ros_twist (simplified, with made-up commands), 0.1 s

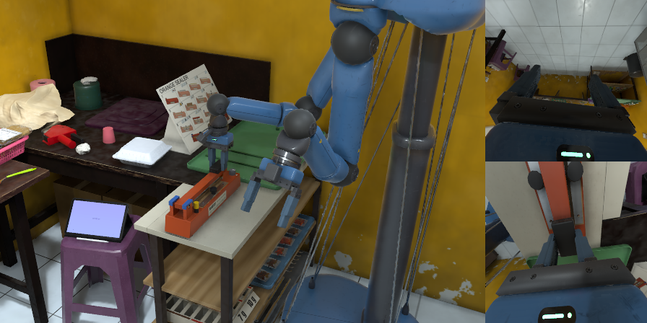R 504 8 124, 0 0 -100, 98 -17 0, 35. L 228 544 298, 23 51 -83, -91 41 0, 94. Base. Camera 38 1522 932, 22 -87 -45, -97 -25 2

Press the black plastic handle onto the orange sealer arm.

right_twist: {linear: {x: 0.000, y: 0.000, z: 0.000}, angular: {x: -0.03, y: -0.01, z: 0.00}}
right_gripper: {position: 0.045}
left_twist: {linear: {x: 0.000, y: 0.000, z: 0.000}, angular: {x: 0.00, y: 0.00, z: 0.00}}
left_gripper: {position: 0.094}
cmd_vel: {linear: {x: 0.000, y: 0.000}, angular: {z: 0.00}}
